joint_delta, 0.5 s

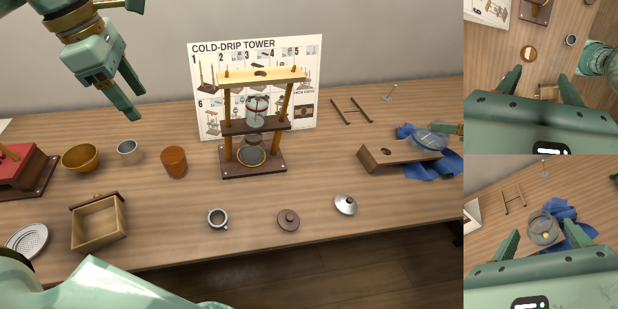R joints 63 50 -47 75 -131 53 -12, 707 -378 963, 76 19 -62, 24 -97 0, 84. L joints 90 75 -56 123 -116 122 -52, 394 307 1092, 11 -22 -97, -87 -49 1, 68. Torso joints 299. Base. Camera 153 26 1329, 59 22 -78, 35 -94 0

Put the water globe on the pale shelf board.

R513465494450501488483500
